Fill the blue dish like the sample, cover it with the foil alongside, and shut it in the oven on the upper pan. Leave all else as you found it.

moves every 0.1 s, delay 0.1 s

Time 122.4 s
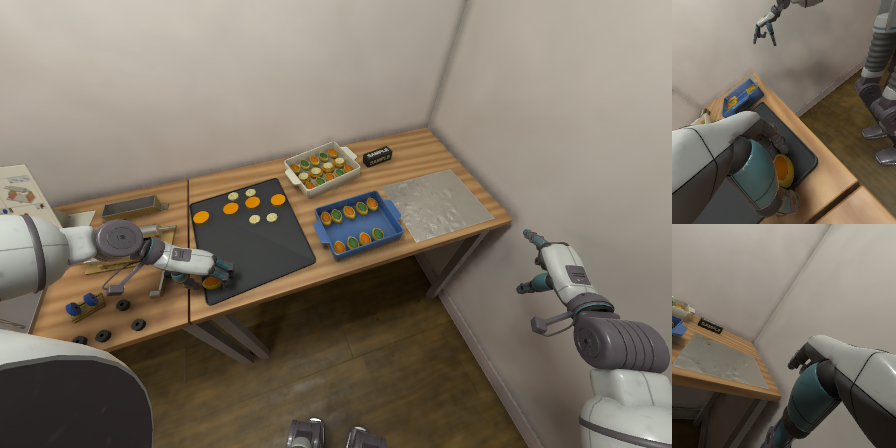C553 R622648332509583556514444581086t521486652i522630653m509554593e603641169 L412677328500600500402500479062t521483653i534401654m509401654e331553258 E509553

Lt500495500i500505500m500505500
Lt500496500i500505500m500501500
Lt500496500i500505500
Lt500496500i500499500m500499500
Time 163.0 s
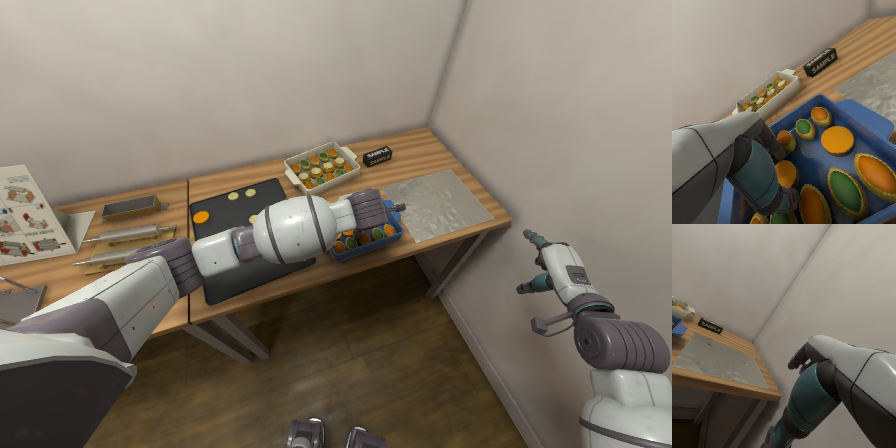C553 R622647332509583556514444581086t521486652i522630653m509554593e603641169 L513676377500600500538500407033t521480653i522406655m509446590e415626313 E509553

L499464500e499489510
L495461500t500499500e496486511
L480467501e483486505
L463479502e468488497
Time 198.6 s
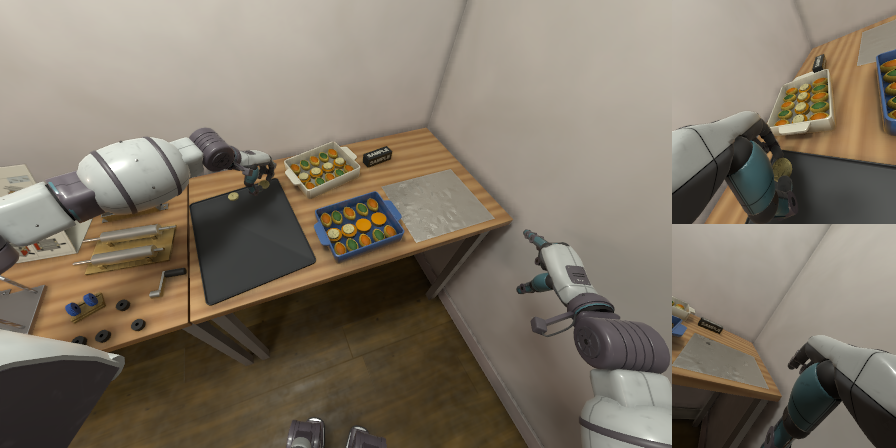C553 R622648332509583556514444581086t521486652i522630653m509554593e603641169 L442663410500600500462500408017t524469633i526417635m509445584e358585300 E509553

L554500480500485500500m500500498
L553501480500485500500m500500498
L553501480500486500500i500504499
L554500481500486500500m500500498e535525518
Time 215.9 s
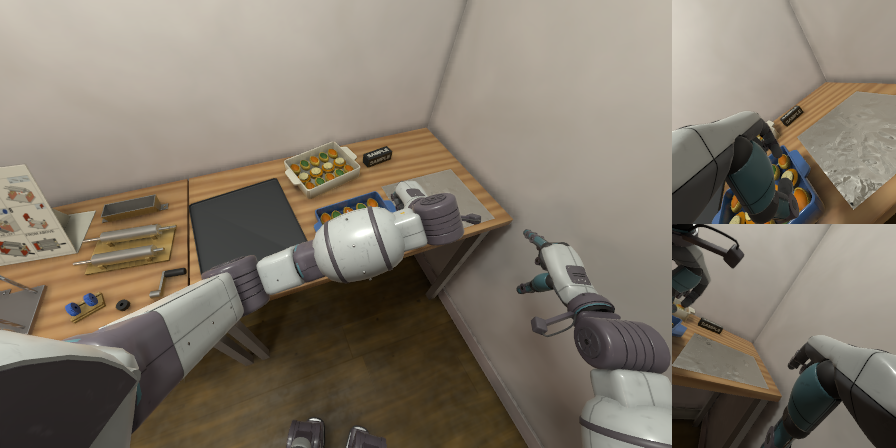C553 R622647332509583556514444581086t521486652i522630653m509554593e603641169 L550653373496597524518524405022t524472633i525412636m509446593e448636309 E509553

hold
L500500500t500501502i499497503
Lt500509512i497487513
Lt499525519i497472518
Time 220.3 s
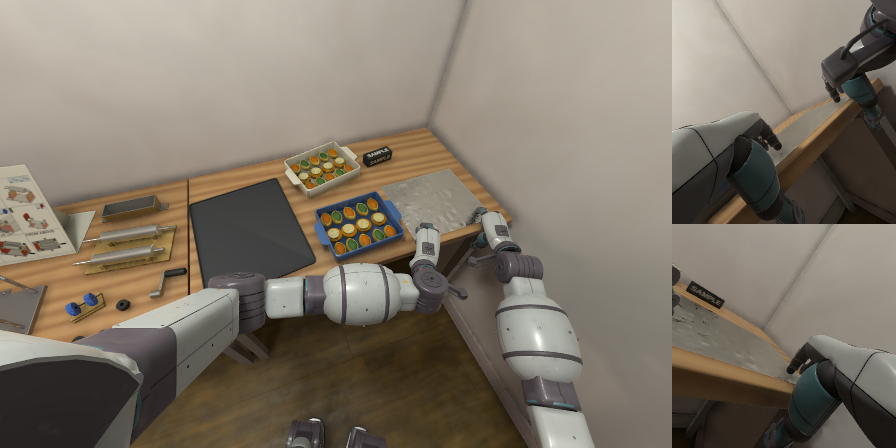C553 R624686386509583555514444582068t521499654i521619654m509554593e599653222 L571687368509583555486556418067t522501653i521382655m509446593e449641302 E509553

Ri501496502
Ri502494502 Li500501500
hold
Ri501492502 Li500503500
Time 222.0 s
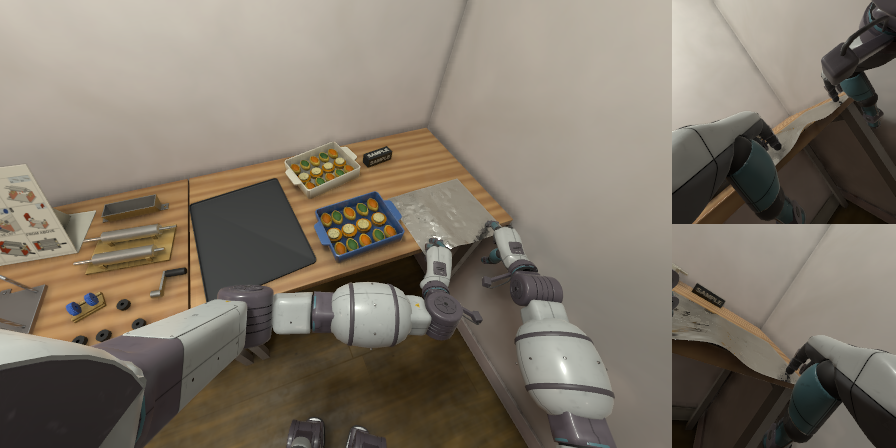C553 R629686371510582556513443581067t522499654i522617654m509554593e606650207 L577688353509583556486556419067t522501653i521382655m509446593e453645297 E509553

Li501506501
Ri500492501
Rt500499500i500495501 Lt500498500i501504500
R501502500t500503500i500499500 L500499500501500500500t499495500i500501500
R502497500499500501500t500507500i500501500 L500494500504500499500t499492500i500499500
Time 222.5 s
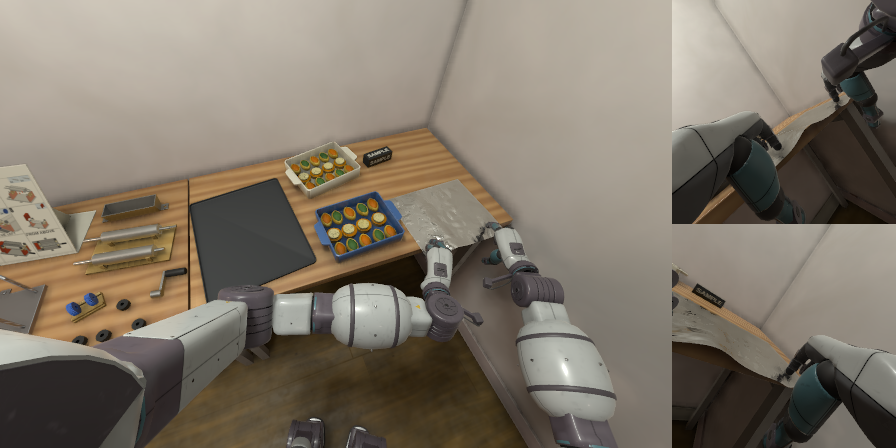C553 R629685371509582556513443581067t522498654i522616655m509554593e606650206 L577688352509582556486557419065t522500653i521383654m509446593e453645297 E509553

R502495501501500501500t500510500 L500493501509499498500t500490500
R503495501503501500500t500510500i500501500 L499495501515499498500t500489500
R502498500504501499500t500510500 L498500499518499498500t500489500e504501498
R502499500504500499500t500509500i500501500 L498501499519500497500t500489500
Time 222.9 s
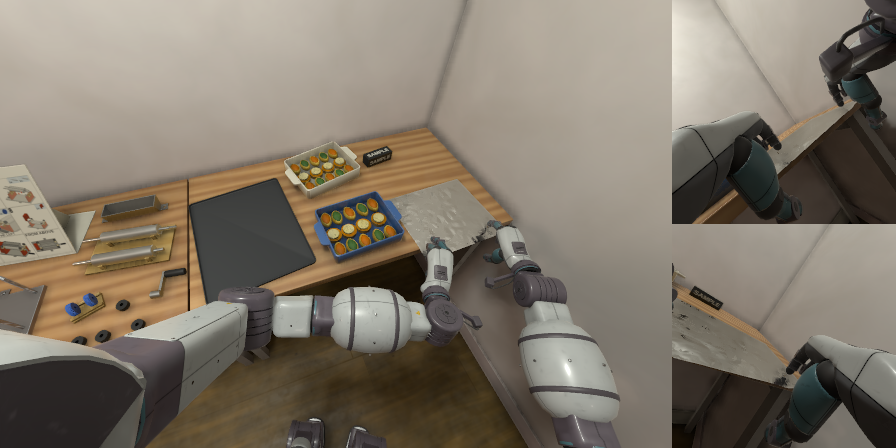C553 R630684371509581558513441580057t522508654i522617655m509554593e606650206 L577685353510575566488566426056t521490653i521382655m509446593e453645295 E509553

R502500501504500499500t500509500 L499501501519500497500t500490500
R502500501505500499500t500508500 L499503500519499497500t500492500
R503501501508500499500t500508500i500501500 L499503500517499497500t500493500
R505501502512499498500t500507500 L499502499514500498500t500493500
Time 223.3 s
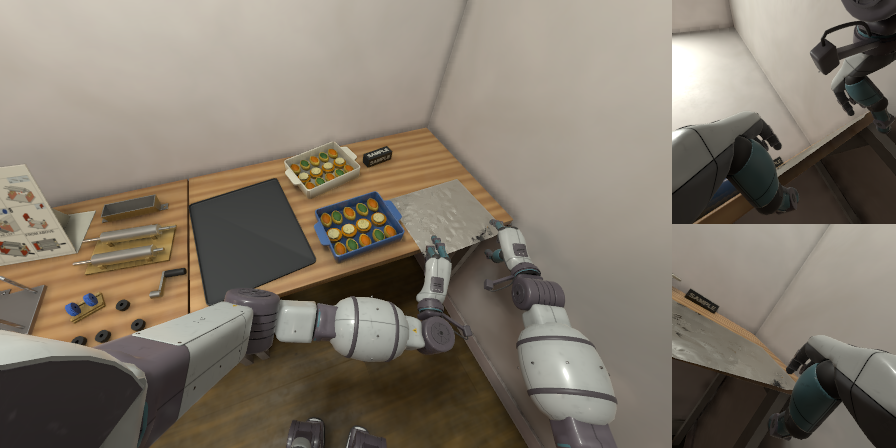C553 R631683371511577563512436576047t522519654i522618655m509554593e605650205 L576685353513554583492584447043t521477653i521382655m509446593e456646294 E509553

R507502503515499498500t500507500 L499502501511500499500t500493500e510498501
R508502504518500498500t500507500 L500503500510500499500t500493500
R508502505519500497500t500507500i500501500 L500502501509499498500t500493500
R508503505519500497500t500508500 L499503500509499498500t500503500i500503501
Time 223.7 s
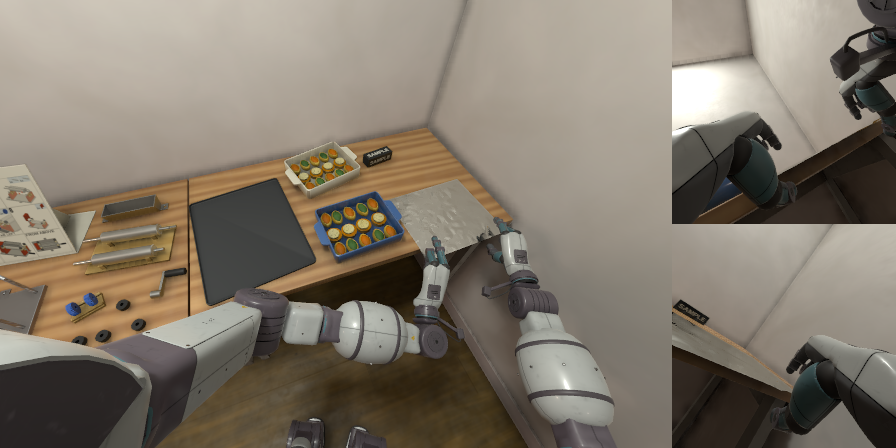C553 R633682373512562577510422561039t522528654i521619655m509554593e607649205 L576684354514537592494593463035t521469653i521382655m509446593e460645294 E509553

R508502505519500497500t500501499i500494501 L499501501509500499500t500504500i500501500
R508503505519500497500t500497500i500500499 L499501501509500499500t500501500i500503500
R508503506519500497500t499499500i500498500 L499502501509499499500t500497500i500506500
R508503507518499497500t499500500i500497499 L500503500508500499500t500493500i500509500
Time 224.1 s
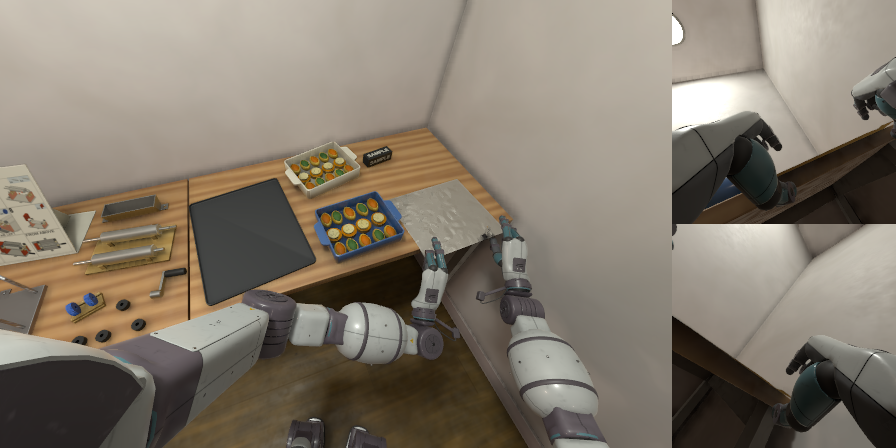C553 R637682376514538591506407537033t522532653i522617655m509554593e608650213 L575684354514524596496597476035t521470653i521384655m509446593e464646293 E509553

R507502506516499497500i500492500 L500502500507500499500t500499500i500510500
R505501505513500498500t500502500i500490500 L500500501506500499500t500499500i500510500
R503501503508500499500i500490500 L499501500504500499500t500499500i500510500
R501500501i500490500 Lt500499500i500511500
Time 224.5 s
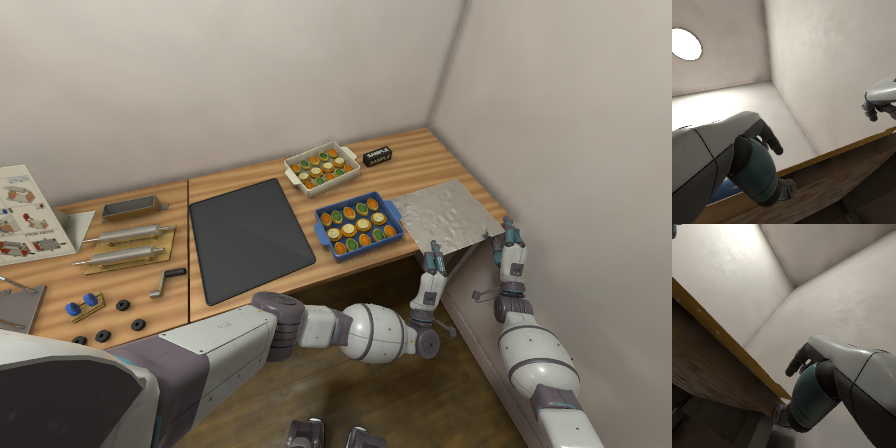C553 R640682378514515598502401515029t521532653i522610655m509554593e606650226 L575685354514514598498599486025t521466653i521396655m509446593e469645291 E509553

Rt500502500i500490500 Lt500498500i501511500
Rt500502500i500489500 Li501511500
Rt500503500i500489500 Li501510500
Ri501489500
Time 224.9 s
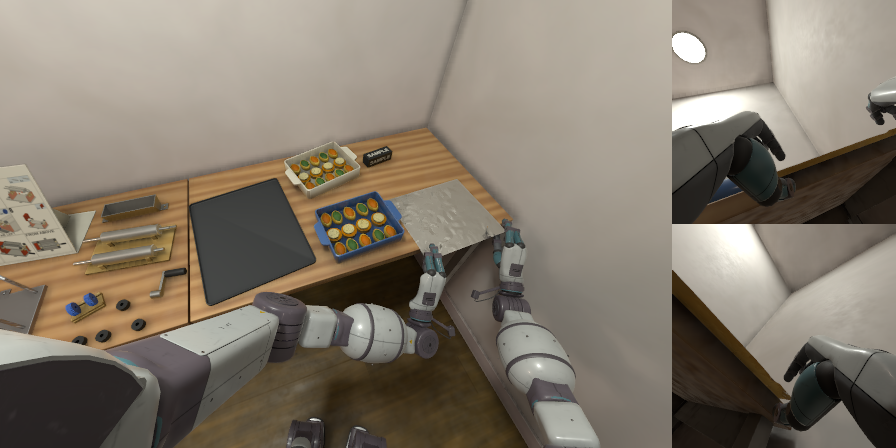C553 R640682378514512598502401512020t521535653i522596655m509554593e606650228 L575685354515512598498599488016t521464653i522410655m509446593e469645291 E509553

Ri501489500 Li501506500
Ri501492500 L500500500i500502500
Rt502514496i502488497m500500498 Lt500496499i500505499m500500498
Rt500500499i500499500m500500501 Lt500499500i500502500m499500500
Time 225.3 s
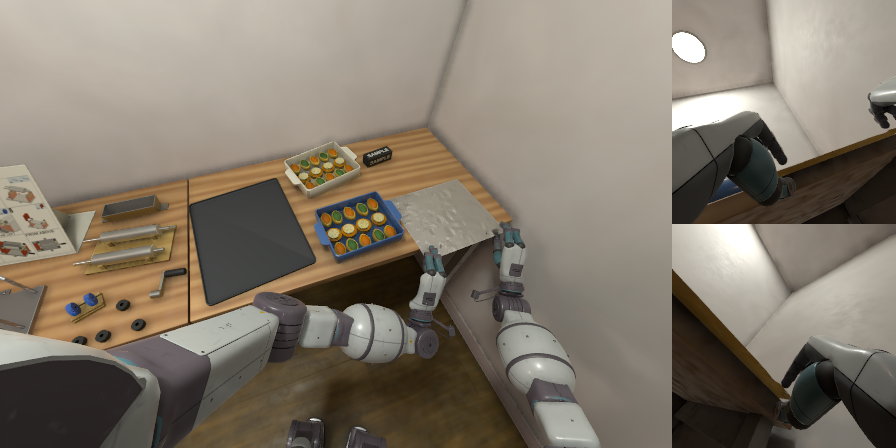C553 R640682378514512598502401512012t521537654i523583655m509554593e606650228 L575685354515512598498599488011t521464653i523418655m509446593e469645291 E509553

Rt500500501i500499501m500500501 Lt500497500i501505500
Rt499498502 Lt500497500m500500501
Ri500496501 Lt500496500i501505500
Rt500505500i501495500 Lt500496500i500505500
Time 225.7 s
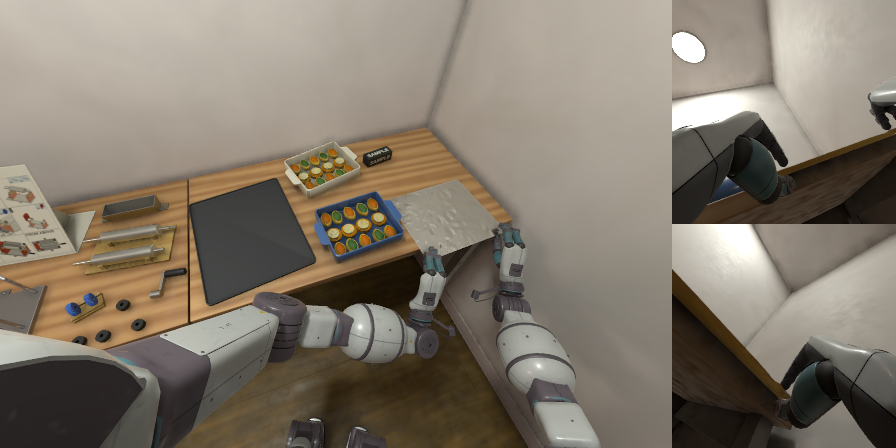C553 R640682378514512598502401512007t522540653i523580655m509554593e606650228 L575685354514512598498599488006t522460653i524422655m508446593e469645291 E509553

Rt500505500i501494500 Lt500496500i500505500
Rt500505500i501493500 Lt499496500i500505500
Rt500505500i501494500 Lt500496500i501505500
Rt500505500i501493500 Lt500496500i501505500
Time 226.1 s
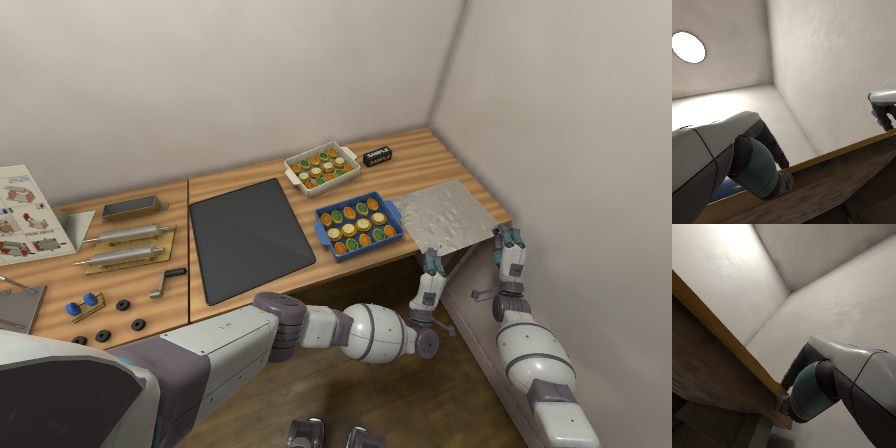C553 R640682378514512598502401512000t522545654i524573655m509554593e606650228 L575685354514512598498599488000t522455653i524428655m509446593e469645291 E509553

Rt500505500i501494500 Lt500496500i501505500
Rt500505498i501493498m500500499 Lt500496500i501505500
Rt501511496i502488496m500499496 Lt500496500i501506499
Rt501517495i502485495 Lt500494499i501506498
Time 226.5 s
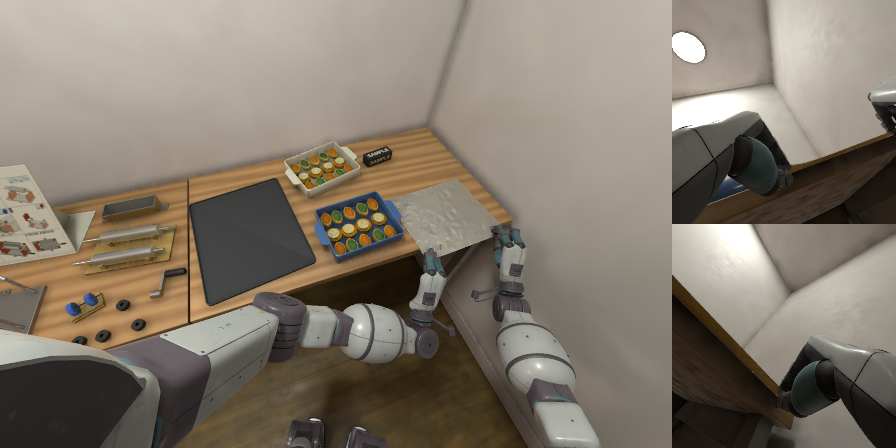C553 R640682378514512598502401512000t522548654i525567656m509554593e606650228 L575685354514512598498599488000t522452654i525433656m509446593e469645291 E509553

Rm500500496 Lt500496499i500505499
Rm500500496 Lt501492497i501509497m500500499
Ri502485495m500500496 Lt501488496i502514495m500501496
Rm500500496 Lt502486495i503517494
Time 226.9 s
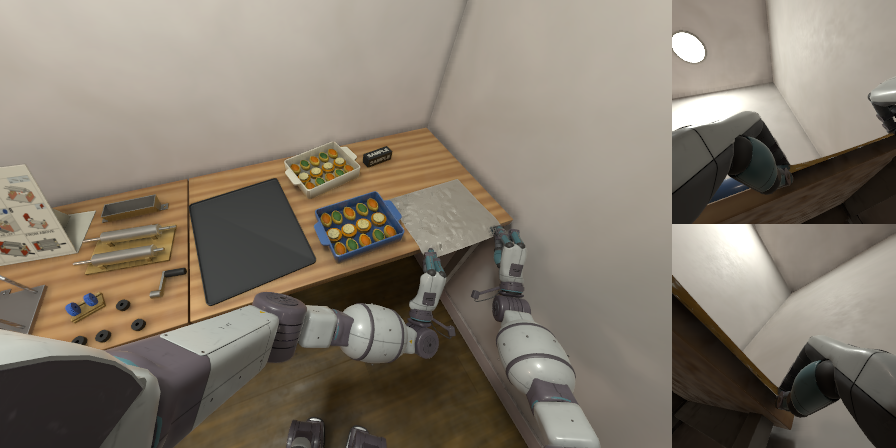C553 R640682378514512598502401512000t522549654i525566655m509554588e606650228 L575685354514512598498599488000t521452654i525433656m509446593e469645291 E509553

Rm500500496 Lm500500496
Rm500500496 Lm500500496
Rm500500496 Lm500500496
Rm500501497 Lm500500496
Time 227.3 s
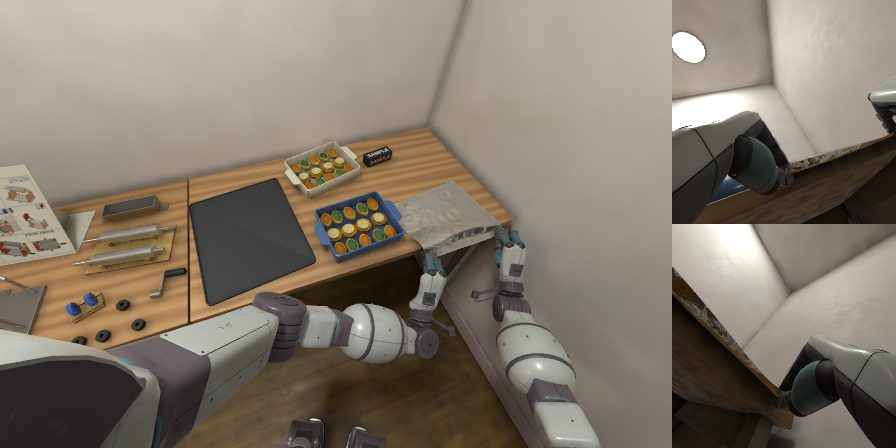C553 R640682378514512598502401512000t521549654i525566655m509554582e606650228 L575685354515512598498599488000t522452654i526434655m509446587e469645291 E509553

Li502515495m500500496
Rm500502499 Lm500500496
Lm500500497
Lm500499497
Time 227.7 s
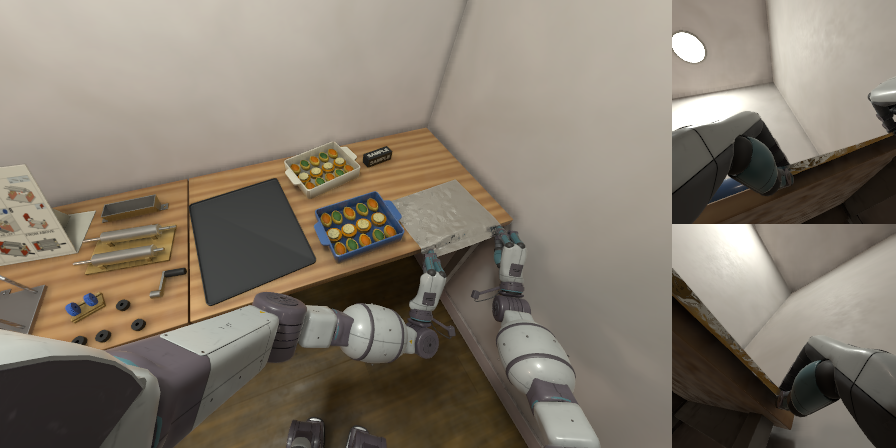C553 R640682378514512598502401512000t521549654i525566655m509555579e606650228 L575685354514512598498599488000t522453654i526436655m509447582e469645291 E509553

R499496502499500500500 L500496502499500500500
R498487505496500498500 L499487505496500499500m500498499
R497478508494500497500 L497478509494500497500m500498499
R496473509492500497500 L496473510492500496500e480494515
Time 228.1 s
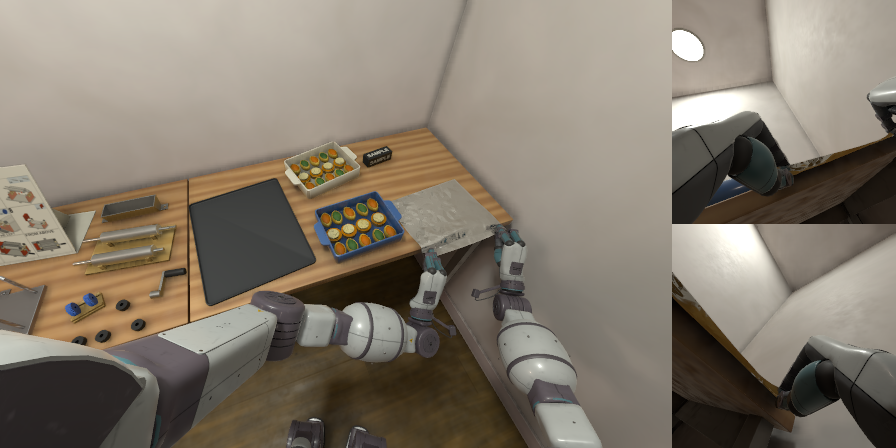C553 R640680379514514598501401514000t521549654i525566655m509556579e606650226 L575683355514515598499599485000t522453654i526436655m509445579e467645293 E509553

R495472510491500497500 L496472510491500497500e480493516
R495471510491500497500 L496471512491500497500e481493515
R496472510491500497500 L496473511492500497500
R497476509492500497500 L497476509493500497500t501484495
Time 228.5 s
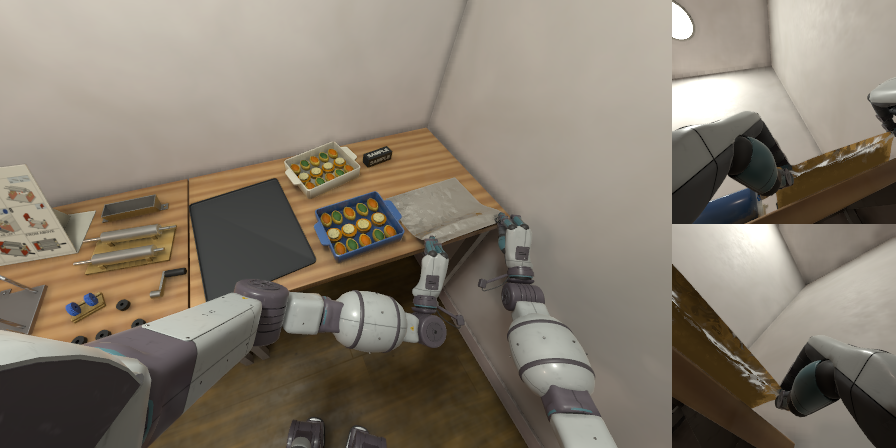C553 R638669384515526595496404526000t521549654i525566655m509556579e610648220 L574671360515526595503596473000t522453654i526436655m509444578e459643299 E509553

R497481507494500498500 L498481508495500498500
R498490504 L499490504
L500497501500500499500
hold
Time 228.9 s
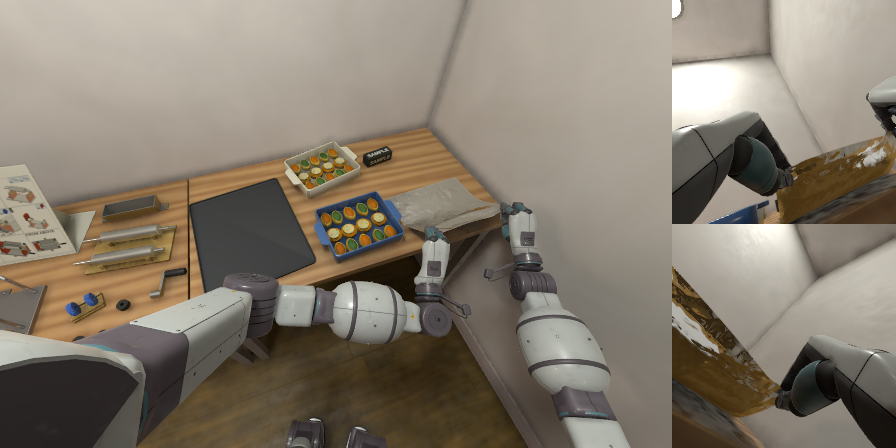C553 R637661387516534593494407535000t521549654i525566655m509556579e612647218 L573664363516533593506594466000t521453654i526436655m509444578e455641301 E509553

L500499500500500500500
hold
hold
L500501500
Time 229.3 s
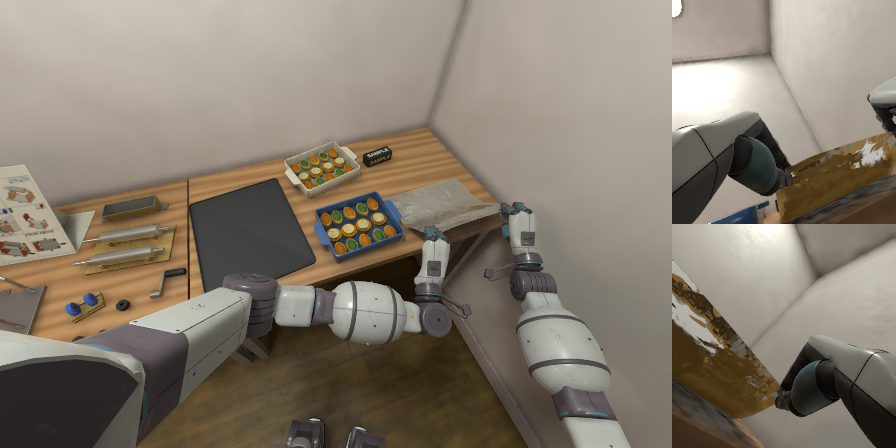C553 R637661386516533593494406535000t521549654i525566655m509556579e612647218 L573664363516533593507594466000t521453654i526436655m509444578e454641301 E509553

hold
hold
hold
hold
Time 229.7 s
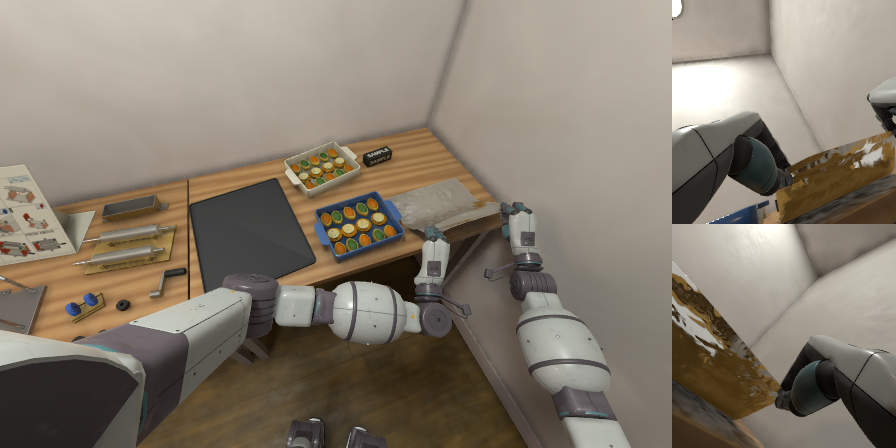C553 R637661386516533593494406535000t521549654i525566655m509556579e612647218 L573664363516533593507594466000t521453654i526436655m509444578e455641301 E509553

hold
hold
hold
hold
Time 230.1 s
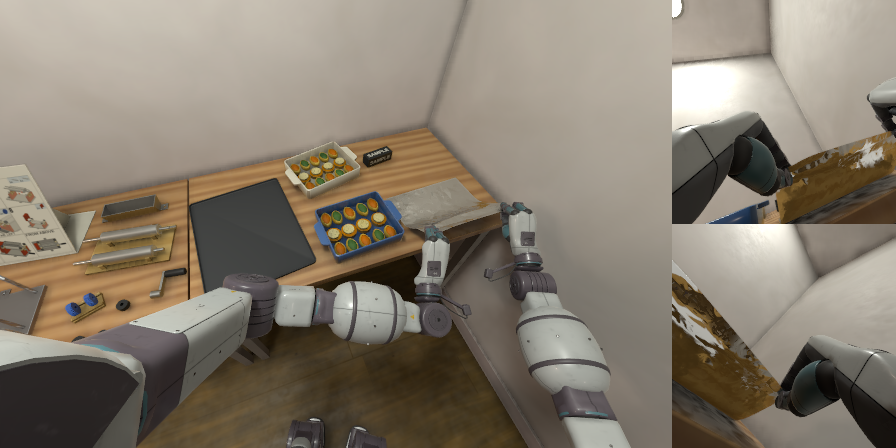C553 R637661386516533593494406535000t521549654i525566655m509556579e612647218 L573664363516533593507594466000t520453654i526436655m509444578e455641301 E509553

hold
hold
hold
hold
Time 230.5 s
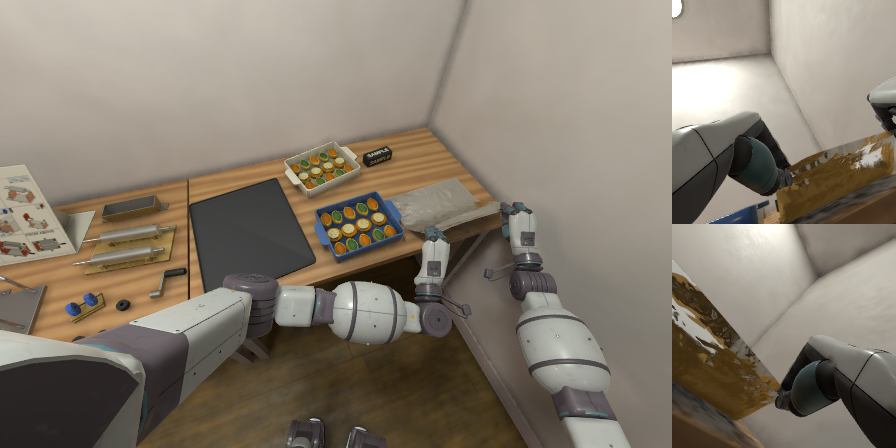C553 R637661386516533593494406535000t521549654i525566655m509556579e612647218 L573664363516533593507594466000t520453654i526436655m509444578e455641301 E509553

hold
hold
hold
hold
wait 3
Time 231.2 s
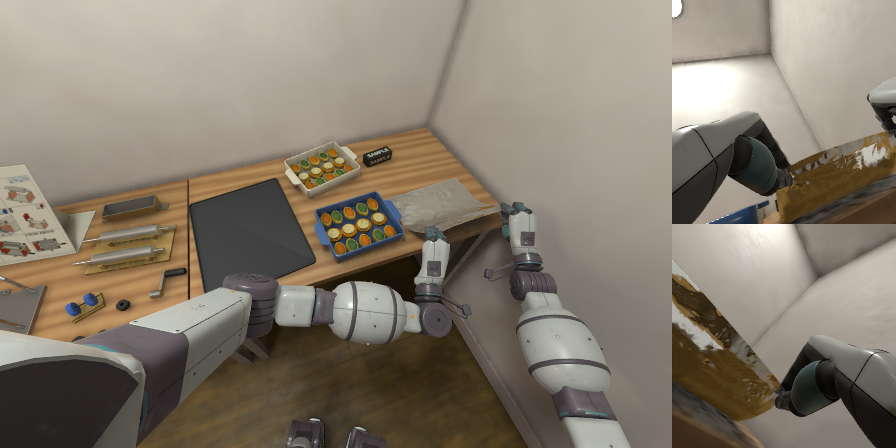C553 R637661386516533593494406535000t521549654i525566655m509556579e612647218 L573664363516533593507594466000t520453654i526436655m509444578e455641301 E509553

hold
hold
hold
hold
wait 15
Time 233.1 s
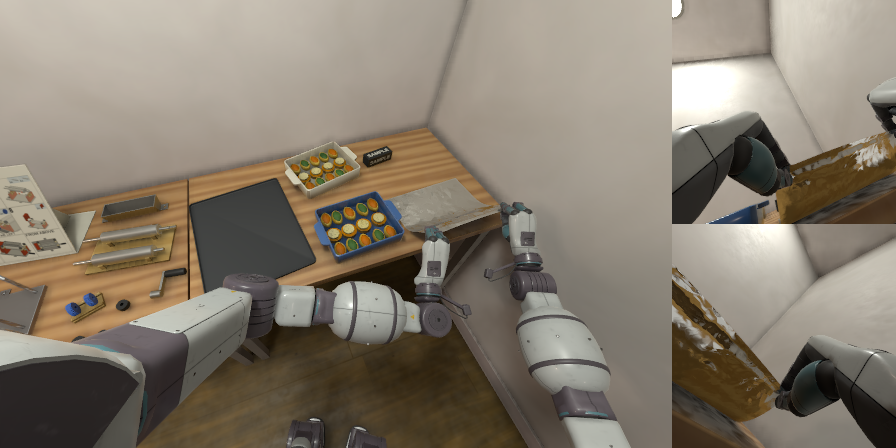C553 R637661386516533593494406535000t521549654i525566655m509556579e612647218 L573664363516533593507594466000t520453654i526436655m509444578e455641301 E509553

hold
hold
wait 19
R498488507497500499500 L497488507497500499500
R495475515494500497500 L494475515494500498500e488492512
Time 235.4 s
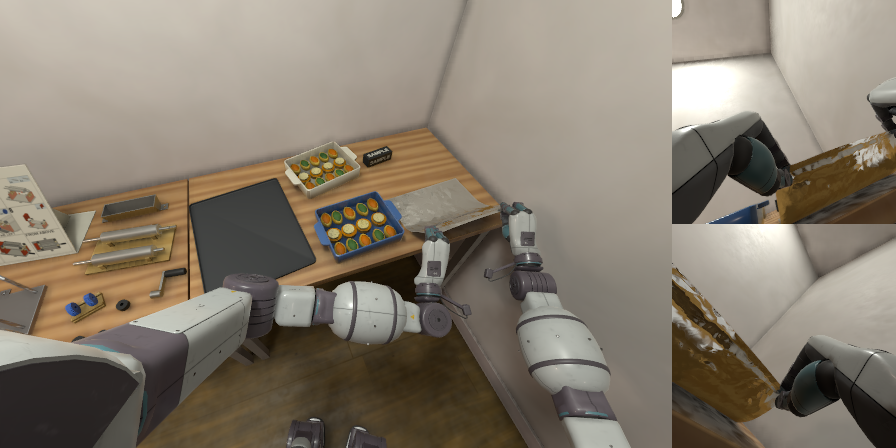C553 R637661386516533593494406535000t521549654i525566655m509556579e612647218 L573664363516533593507594466000t520453654i526436655m509444578e455641301 E509553

R492460524492500496500 L491461524491500496500e483487518
R489457528489500496500 L489457527489500496500e482486518
R488452530488500496500 L488452529488500496500e482485519
R488449530488500496500 L488450529489500496500e483484519
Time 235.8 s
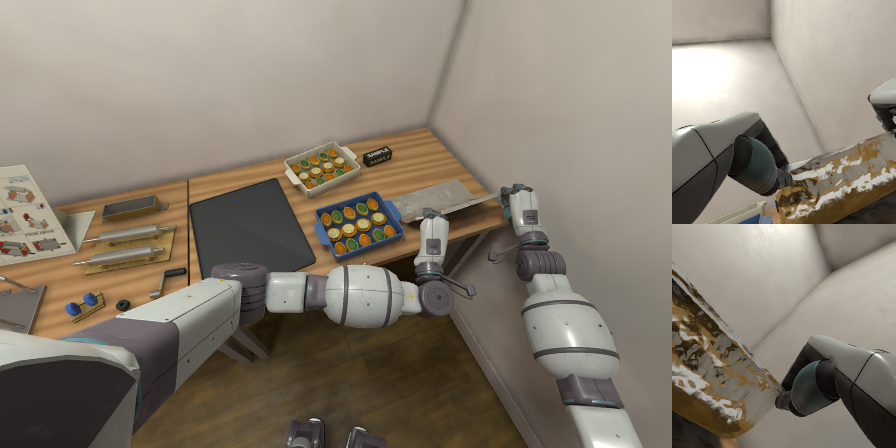C553 R634648395518543589489411545000t521549654i525566655m509556579e615645223 L569651371518543589511589455000t520453654i526436655m509444578e448637307 E509553

R484452528489499496500 L484451528489500496500e482484518
R480452527490499496500 L479452526490500496500e480484517
R474454525492500497500 L473453524492500497500e476483516
R468456523493500498500 L468458522494500498500e474484514
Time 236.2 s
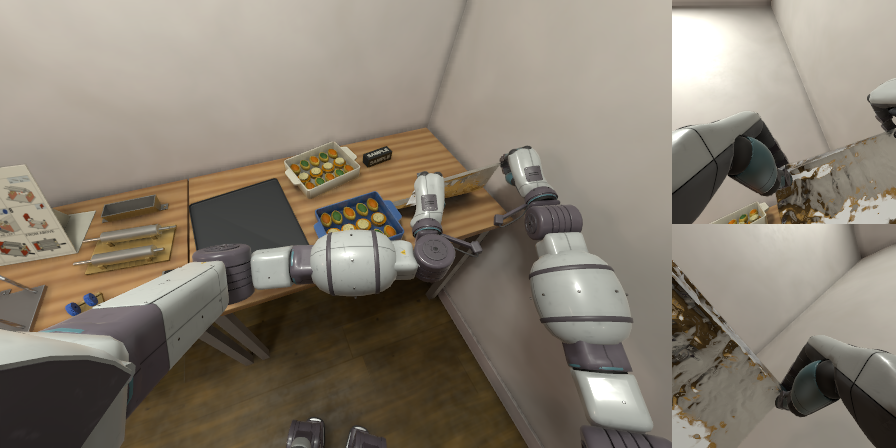C553 R627628407521555581484420558000t521549654i525566655m509556579e618642236 L563630383521556581516579441000t520453654i526436655m509444578e441630315 E509553

R463459520495499498500 L464460519496499498500e470484512
R460461517497499499500 L461463515497499498500e467483509
R457467514498499499500 L458466512e463484506
R455470512 L455471510499500500500e460485503
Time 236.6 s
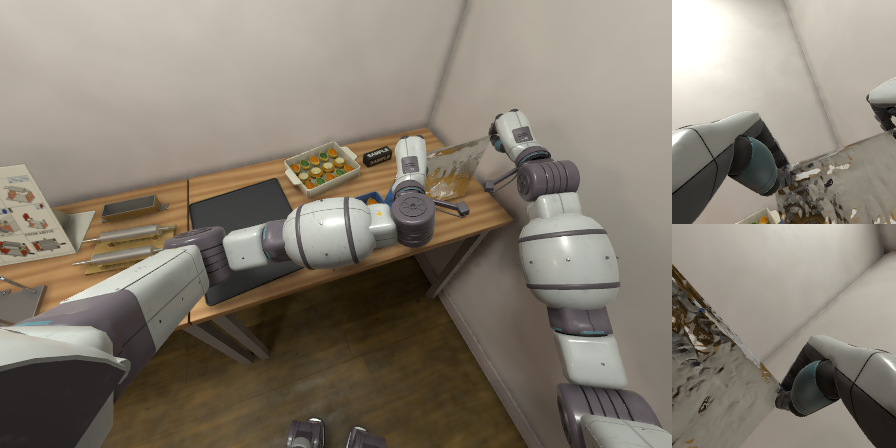C553 R612611415522561576482426564000t521549654i525566655m509556579e613641251 L549614391522561576519574436000t520453654i526436655m509444578e429623320 E509553

R454476509499500500500 L454477508499499500500e459486499
R453480507499500500500e466507524 L453481506499499500500e458486496
R454485504499499499500e467507519 L454486502e457487492
R454494501e468508513 L455493499499499500500e457489489
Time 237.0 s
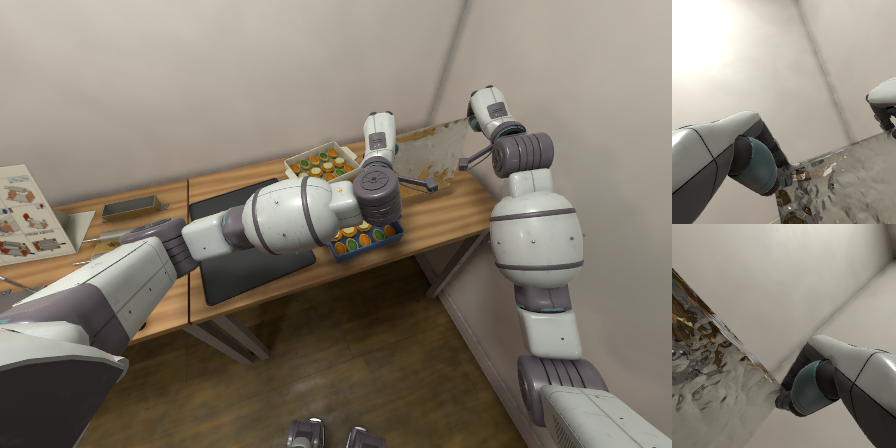C553 R593600419522562576481427565000t521549654i525566655m509556579e601643263 L530603394522562576519573435000t520453654i526436655m509444578e412617320 E509553

R456495499e468508509 L456496498e458490486
R458497498e468508506 L457498497e459489483
R458501497500499500500e474507504 L458502496500499500500e459490482
R458502497e489502503 L459501496e460488481
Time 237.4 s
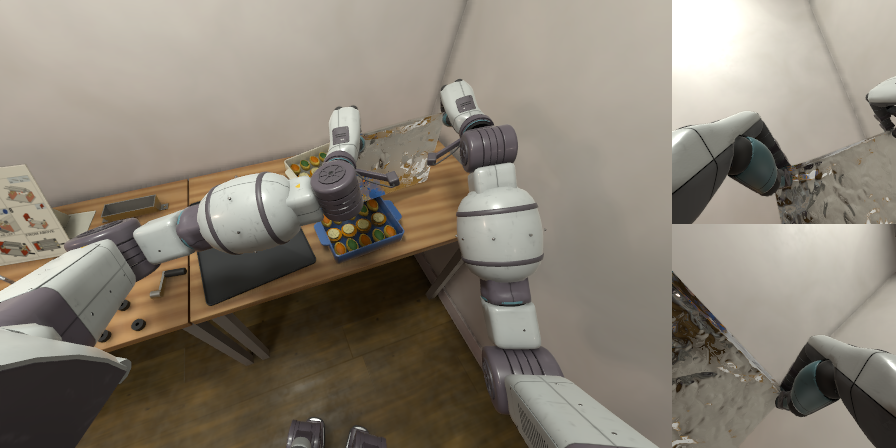C553 R575598419521562575480427566000t521549654i525566655m509556579e587646267 L511602394521562575520573434000t520453654i526436655m509444578e394612314 E509553

R459502497e501498504 L459503495e461486480
R460501497e498498505 L460502495500499500500e461484478
R459502496500499500500e497498506 L459502496e462482478
R459502497e495498507 L459502496e463481477
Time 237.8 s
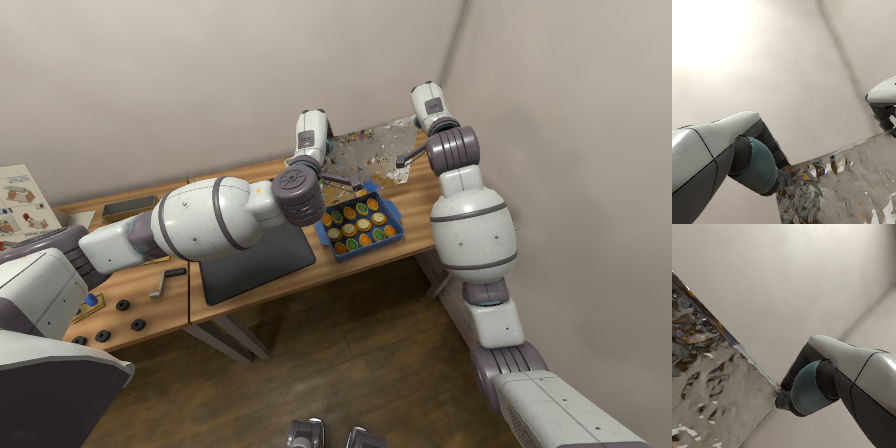C553 R557599417521562576480427565000t521549654i525566655m509556579e584646269 L494602391521562576521573435000t520453654i526436655m509444578e377607305 E509553

R463502497e500496508 L463502496e467481478
R470502498e499496507 L471501497e474484482
R484501499 L483500498e486490489
R495502500 Le495496497
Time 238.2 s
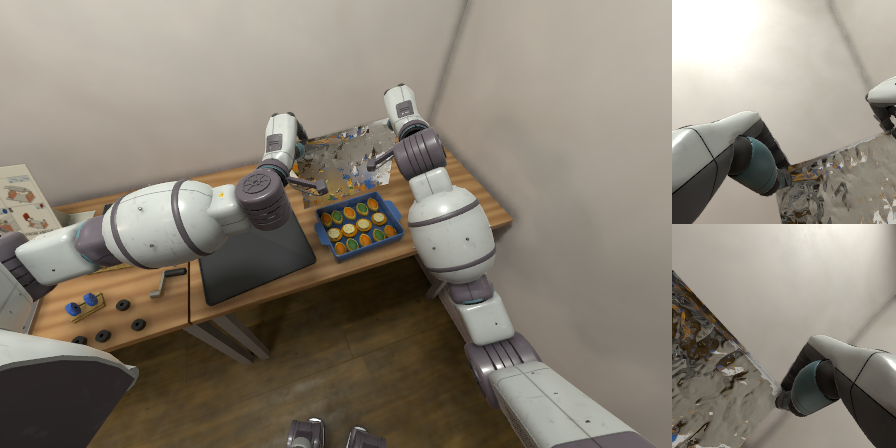C553 R542599416521562576479427565000t521549654i525566655m509556579e583645272 L479603390520562576521573435000t520453654i526436655m509444578e364599296 E509553

hold
hold
L500500500500499500500
hold
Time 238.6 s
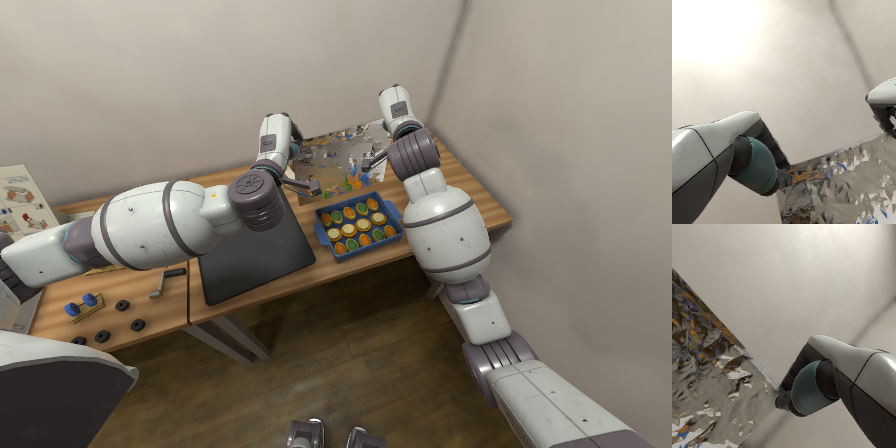C553 R540600415520562576479427565000t521549654i525566655m509556579e582645272 L477603389520562576521573435000t520453654i526436655m509444578e362598295 E509553

hold
hold
hold
hold
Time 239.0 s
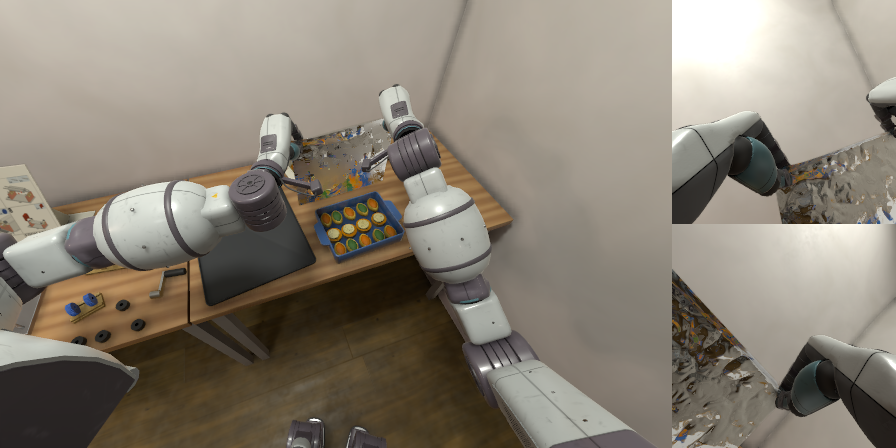C553 R540600416520562576479427565000t521549654i525566655m509556579e582645272 L477603389520562576522573435000t520453654i526436655m509444578e362598296 E509553

hold
hold
hold
hold
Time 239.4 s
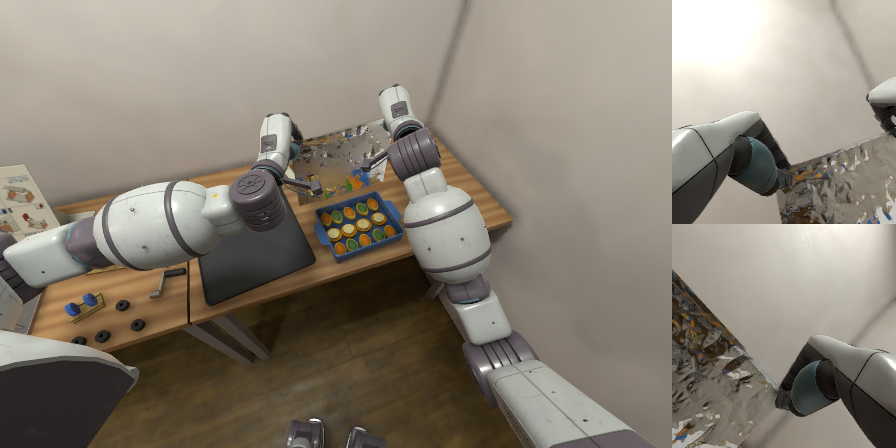C553 R540600416520562576479427565000t521549654i525566655m509556579e582645272 L477603389520562576522573435000t520453654i526436655m509444578e362598296 E509553

hold
hold
hold
hold
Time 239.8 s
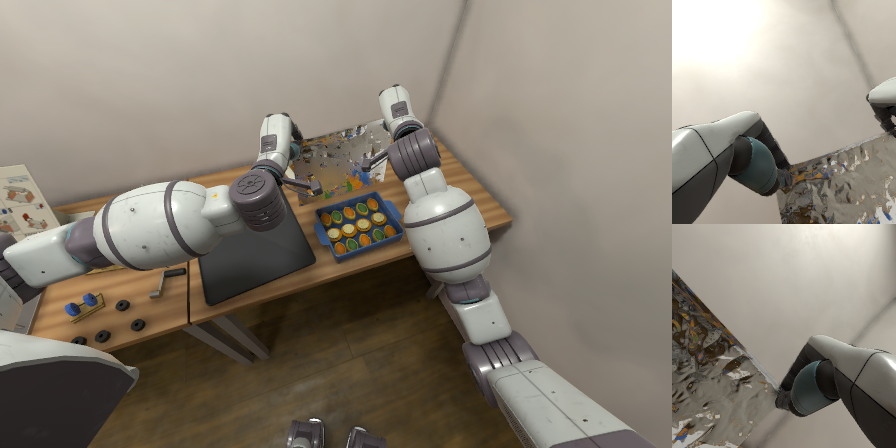C553 R540600415520562576479427565000t521549654i525566655m509556579e582645272 L477603389520562576522573435000t520453654i526436655m509444578e362598296 E509553

hold
hold
hold
hold
hold
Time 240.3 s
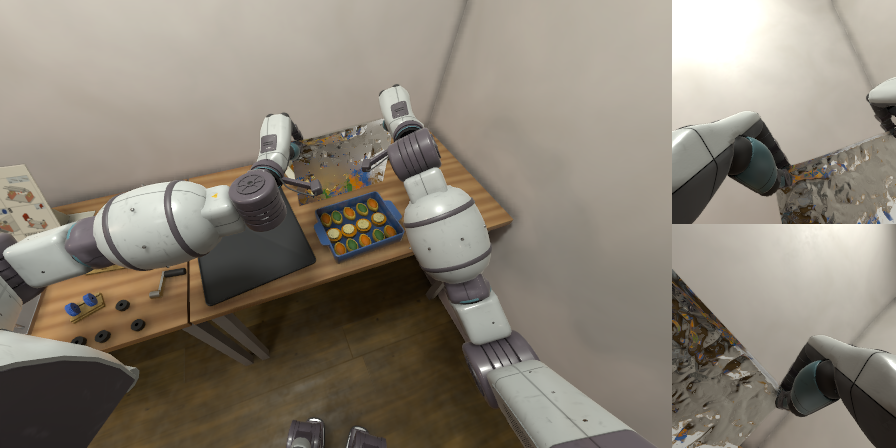C553 R540600415520562576479427565000t521550654i525566655m509556579e582645272 L477603389520562576522573435000t520453654i526436655m509444578e362598296 E509553

hold
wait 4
Re514493503
Re528486506
R501499500e534482508
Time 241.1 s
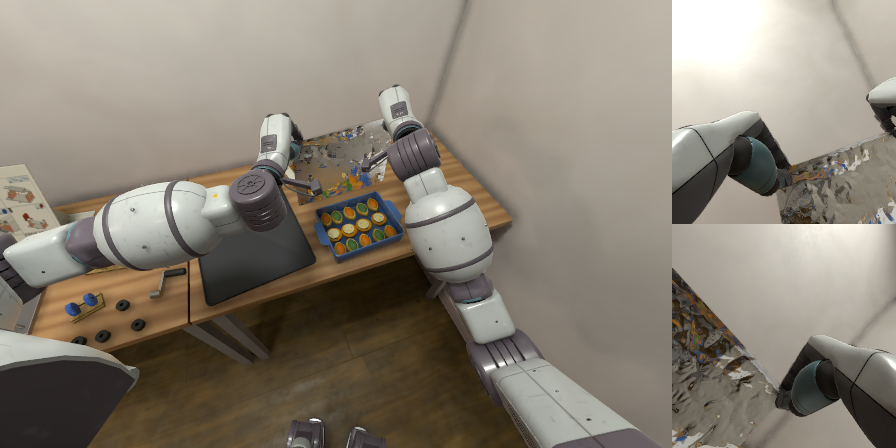C553 R540600416520562576479427565000t521550654i525566655m509556579e584645272 L477603389520562576522573435000t520453654i526436655m509444578e362598296 E509553

Re534482509
Re533481510
Re532479510
Re531477510
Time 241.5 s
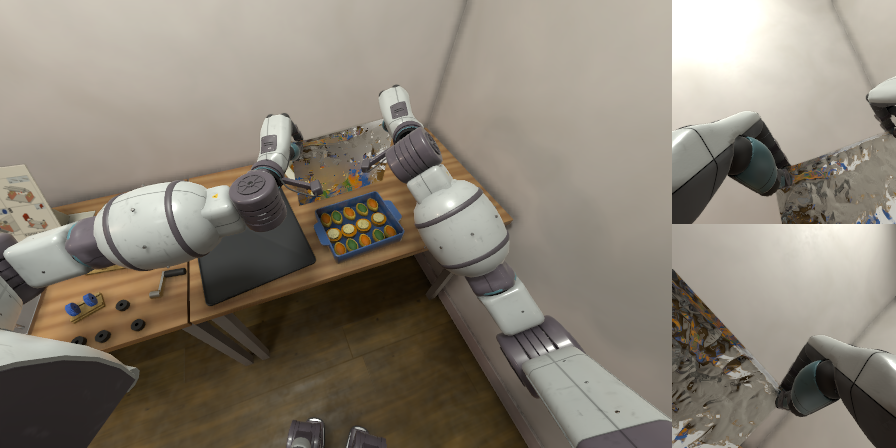C553 R540600415520562576479427565000t521550654i525566655m509556579e598637276 L477603389520562576522573435000t520453654i526436655m509444578e362598295 E509553

R501502500e527478508 L500501500
R502509499e516489501 L501509499
R502515498 L501515498
R501519498 L500519498
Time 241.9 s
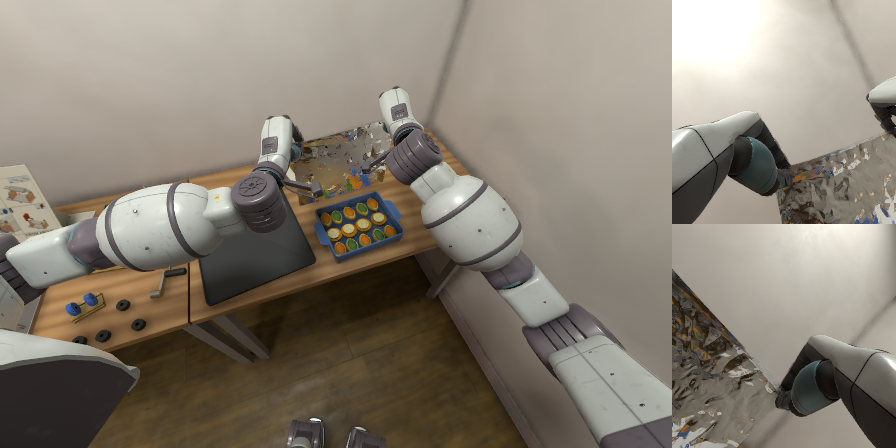C553 R540602415520562576479427565000t521550654i525566655m509556579e608630279 L477605389520562576521573435000t520453654i526436655m509444578e362599295 E509553

R500517498 L500518498
R500518498 L500517498
R501520497 L501519497
R503519494501500500500 L502519494501500501500e501506496
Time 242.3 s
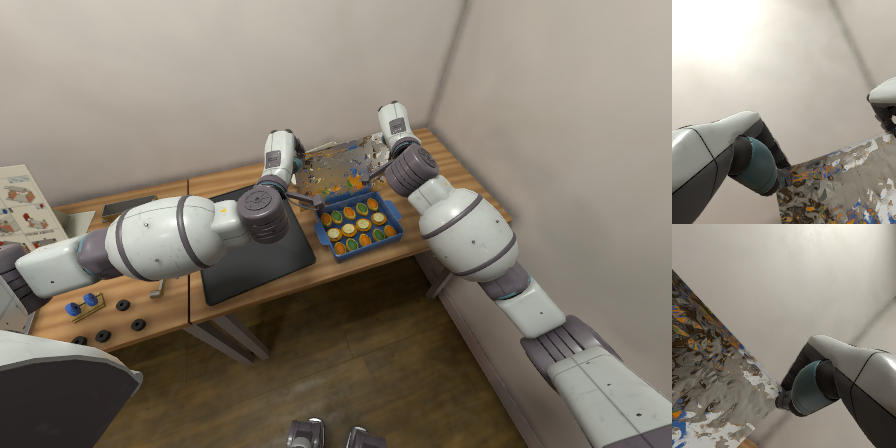C553 R541610414520562576479427565000t521550654i525566655m509556579e607633274 L478613388520562576522573435000t520453654i526436655m509444578e363602293 E509553

R505518490502500501500 L505519489502500501500
R508515483503500501500 L507515482503500501500
R510510476505500502500e508510469 L510511476504500502500
R512509472506500502500 L511508473506500503500
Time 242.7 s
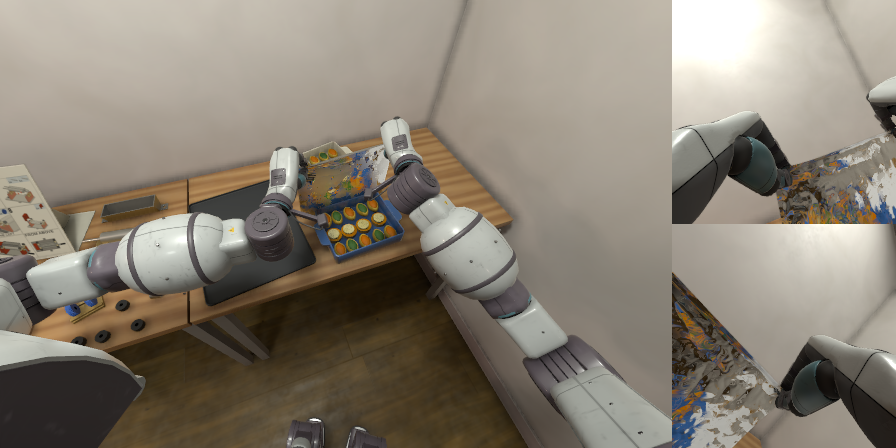C553 R543617409519560578480425563000t521550654i525566655m509556579e608637266 L480620383519560578520575437000t520453654i526436655m509444578e364606290 E509553

R513509472506500503500 L512508472506500503500
R513511472506500503500 L512511471506500502500e507516492
R512512472507501502500 L512512471507500502500e508516492
R512516471507501502500 L512516471507500503500
